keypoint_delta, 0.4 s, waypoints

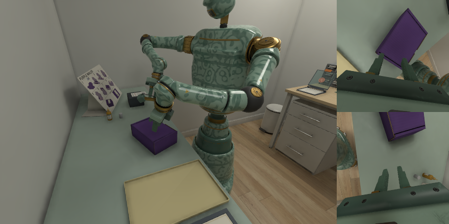R -104 377 905, -24 91 -35, -75 -40 -53, 25. L -49 363 580, -21 89 39, 42 -28 86, 47. Base. Camera 1314, 0 46 89, 100 1 0

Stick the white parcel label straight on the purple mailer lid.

R501507557487493481489485484 L498488546534534442490499469 B500500500
